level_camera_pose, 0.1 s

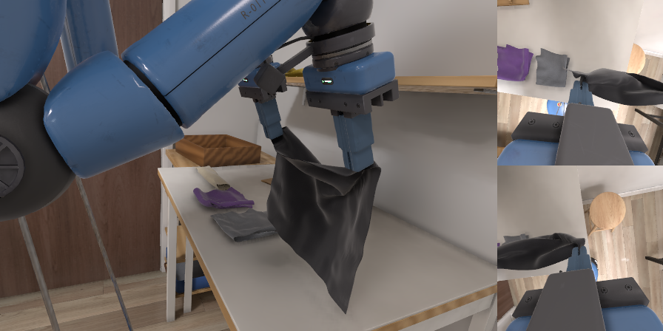R 145 71 357, 37 91 18, 43 0 -91, 2. L 54 71 557, 37 91 17, 42 0 -91, 3. Base. Camera 336, 2 25 97, 100 -8 0
R536518339537591518543500409002 L513518389537591517542500409003 B500500500

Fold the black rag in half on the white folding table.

R533518338537591518542500409000 L510518388536592517543500409000
